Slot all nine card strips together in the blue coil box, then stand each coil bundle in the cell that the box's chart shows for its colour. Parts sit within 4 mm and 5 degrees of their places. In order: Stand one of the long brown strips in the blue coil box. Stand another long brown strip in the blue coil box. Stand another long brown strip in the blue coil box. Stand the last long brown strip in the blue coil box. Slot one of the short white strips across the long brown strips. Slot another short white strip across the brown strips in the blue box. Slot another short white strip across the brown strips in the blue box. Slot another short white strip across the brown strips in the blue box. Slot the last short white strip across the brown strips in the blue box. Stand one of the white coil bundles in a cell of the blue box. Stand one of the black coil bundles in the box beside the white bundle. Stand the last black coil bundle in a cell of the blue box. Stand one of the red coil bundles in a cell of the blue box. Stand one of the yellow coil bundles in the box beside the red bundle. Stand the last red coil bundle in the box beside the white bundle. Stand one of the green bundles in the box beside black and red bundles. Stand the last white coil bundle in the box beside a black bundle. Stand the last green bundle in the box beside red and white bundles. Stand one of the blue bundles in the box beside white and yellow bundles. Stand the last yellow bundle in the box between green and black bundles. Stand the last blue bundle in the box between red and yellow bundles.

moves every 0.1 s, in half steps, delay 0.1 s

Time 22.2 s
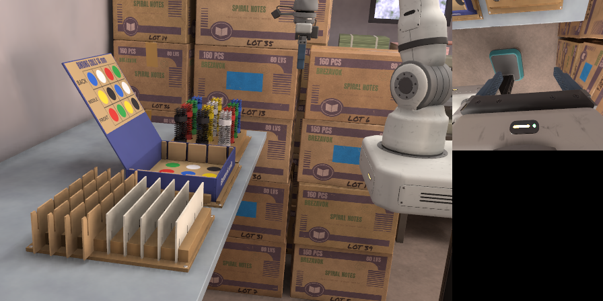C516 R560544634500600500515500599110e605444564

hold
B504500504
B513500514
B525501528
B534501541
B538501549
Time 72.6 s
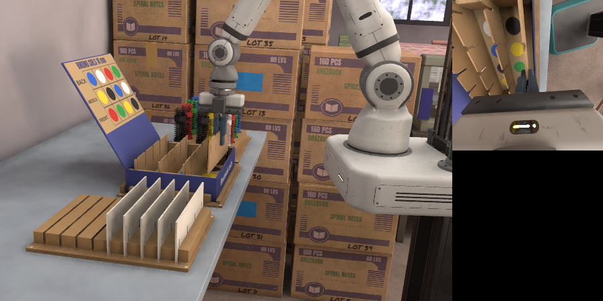C516 R500588556500600494598499482003e551452550

R500522496503500499500
R500528496503500499500
R499538494507500497500
R498548492511500497500
R499544494
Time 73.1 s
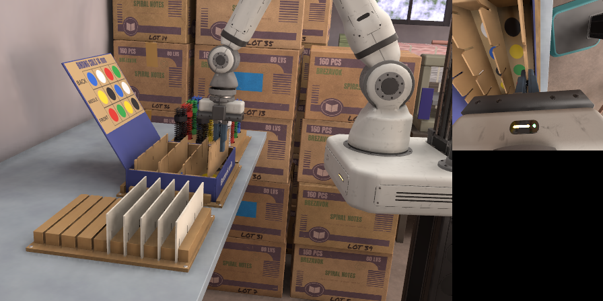C516 R500594555501600498598499482003e545455550

R499542494
R499534494
R499528494
R499518494
hold
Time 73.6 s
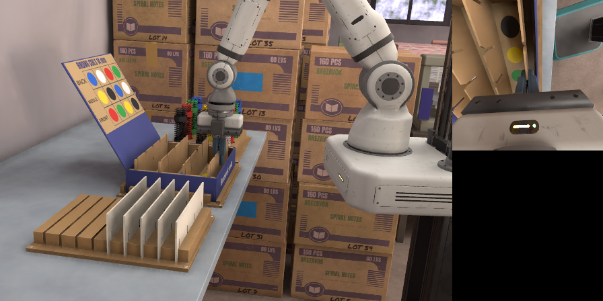C516 R500601555501600502598499481003e540458550

hold
R499500502500500500500
hold
hold
hold
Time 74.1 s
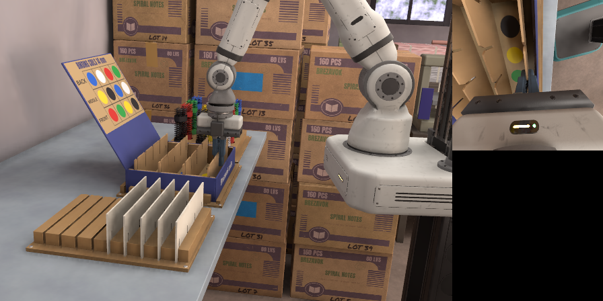C516 R500601555501600502598499481003e540458550

hold
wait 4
R500500500500500500510
hold
hold
hold
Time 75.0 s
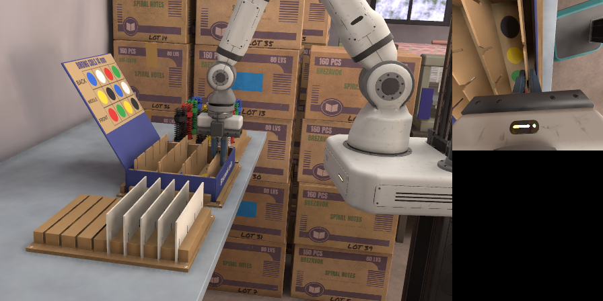C516 R500601555501600502598499481013e540458550

R501496498
R499490497497500501500
R500470496
R499442494497500501500
R492420486499498502510
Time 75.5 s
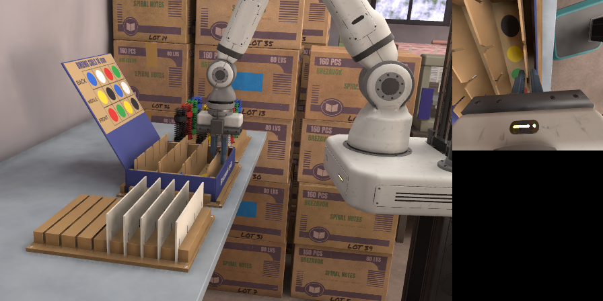C516 R500597555501600500598499481013e545455549

R483414471500498500500
R473426450
R460446428
R451470413
R445486404
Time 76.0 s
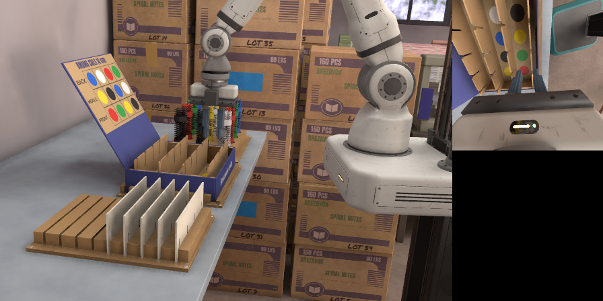C516 R493579542501600501598500482023e553450541

R443496403
R444500401
R444500401
R442500400
R444500401
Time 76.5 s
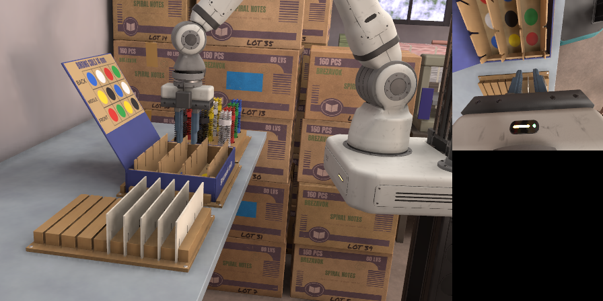C516 R478578516501600501598499482023e543456530

R444500401
R444500401
R444500401
R447498408
R453498416498500503500
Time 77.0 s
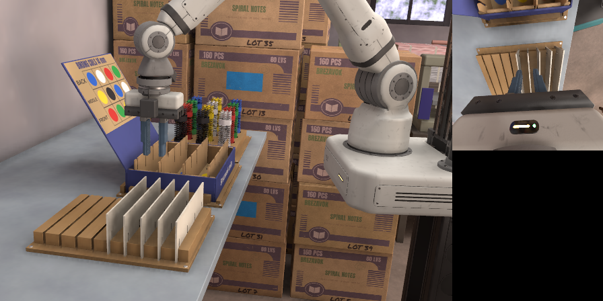C516 R463578490501600501598499482023e533467517

R463500434
R477500457
R488500478
R495500492
R498502499
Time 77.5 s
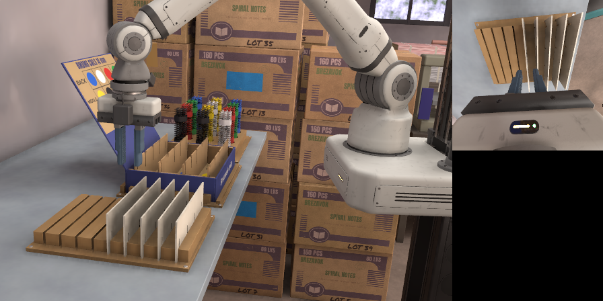C516 R456578477500600500598500482023e530473512

hold
hold
hold
R502510501
R499524502
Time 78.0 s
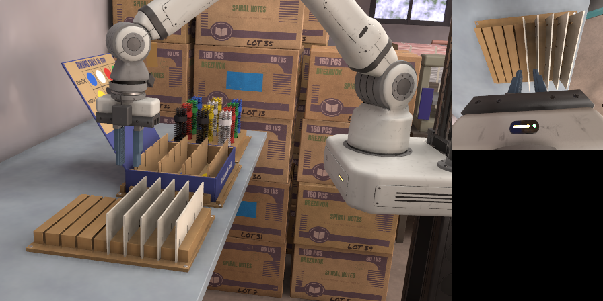C516 R456579477499600500598501482023e529473512

R499546502499502497500
R499564502
R499570502
R499564502
R500548500
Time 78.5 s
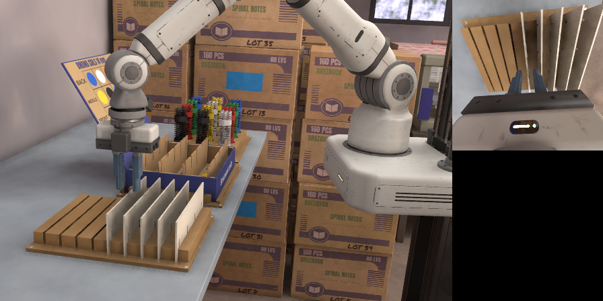C516 R456594477501600500598499481023e524480509

R500530500
R500514500
hold
hold
R502498501500500500478
hold
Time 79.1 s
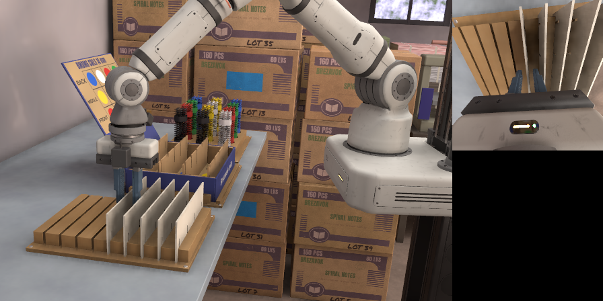C516 R456598478501600500598499481023e522482509

hold
hold
hold
hold
hold
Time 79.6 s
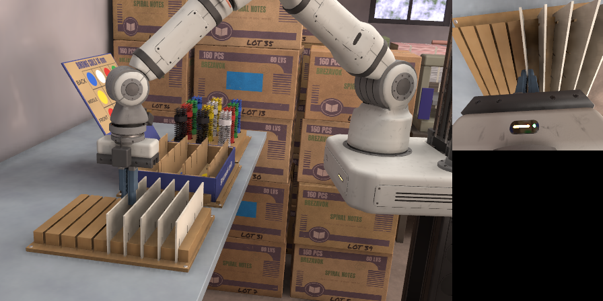C516 R456598478501600500598499481002e522482509

R501500498
hold
hold
R500500500
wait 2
R500488500
R502474501
R502448501
R502426504
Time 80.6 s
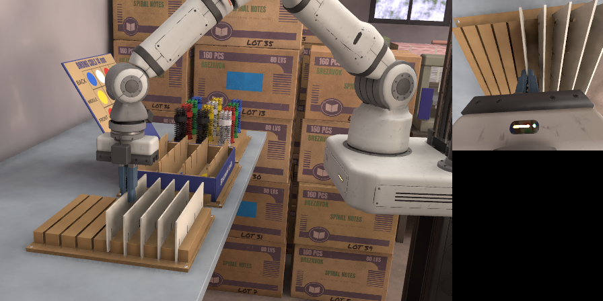C516 R456595478501600500598499481002e524479510

R505412515500498500500
R508408529500494500500
R512420548500484500500
R518440566500472500500
R521462584499464497500
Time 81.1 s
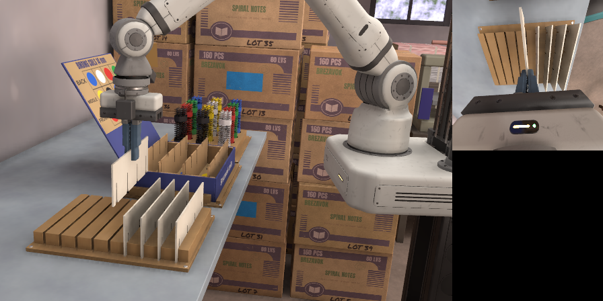C516 R458573485500600499599500490002e533467518

R522478596499456497500
R524492605498454499500
R526498609500454500500
R528500610501456498500
R528500610501456498500
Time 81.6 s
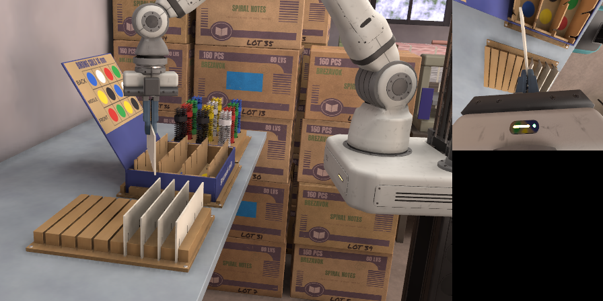C516 R464569511501600498596499529002e540459531

R528500610498456499500
R528500610498454499500
R526500609501454498500
R526500609501456498500
R526500609501456498500
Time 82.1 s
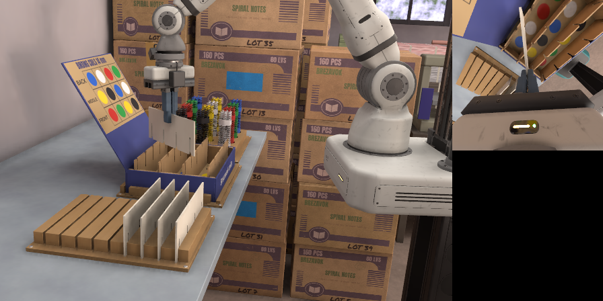C516 R471569540503600498576499565002e545455544

R527500611500456500500
R528500610498454499500
R526498609499454497500
R526500606501456498500
R523500602501458498500
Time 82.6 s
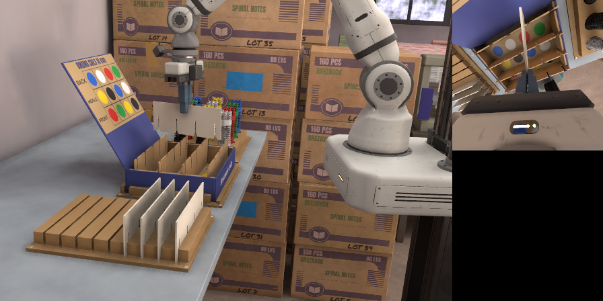C516 R478569569505600498544500590002e548454555

R522500589500464500500
R517500570500472500500
R512500545500480500500
R506500525501488498500
R503500511
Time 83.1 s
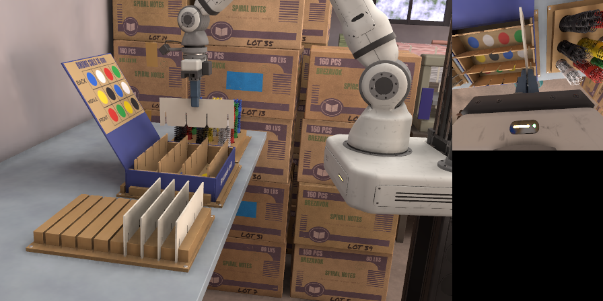C516 R482569588506600499519500598002e549455562

R501502503
R500502500
hold
hold
hold
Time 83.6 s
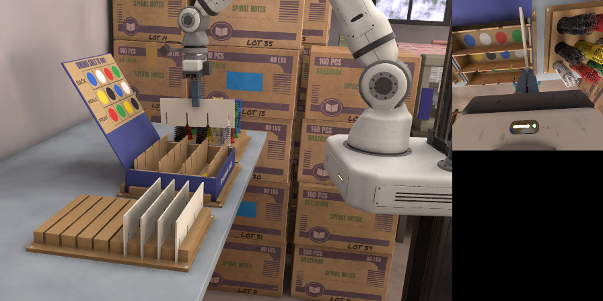C516 R482570589506600499518500598002e548455562

R498510499499500502500
R497520501
R497528501
R500532500
R501536498
R500538500
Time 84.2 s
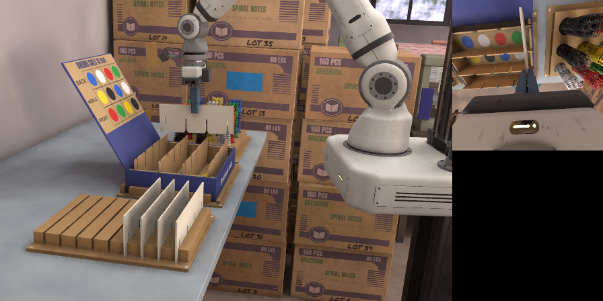C516 R482576589506600499518500598002e545457564

R500534500
R500528500
R500522500500502500500
R497522501
R500524500501500503500
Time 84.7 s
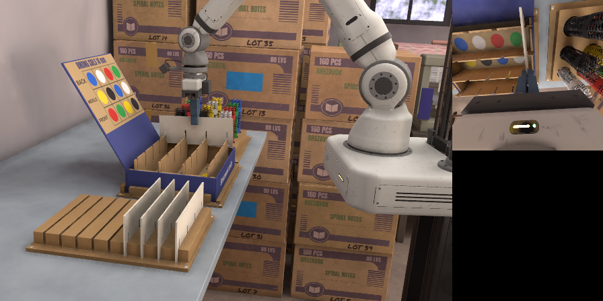C516 R482584589504600499519500598002e541460565

R503528499501500506500
R506534499501500506500
R503540499501500503500
R500542500501500503500
R500542500
